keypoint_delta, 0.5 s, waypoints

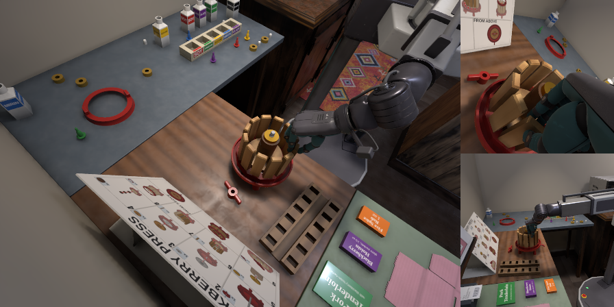R 225 477 325, -1 100 2, -94 -2 33, 10, tips 15 34 122, 23 60 122, 7 58 124, -8 29 73, -16 30 63. Base. Camera 641, 9 85 53, 99 -10 0

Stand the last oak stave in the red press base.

R499483500511501497490501505t500493499i500508501m500509499r500501501l500500502 B500500500
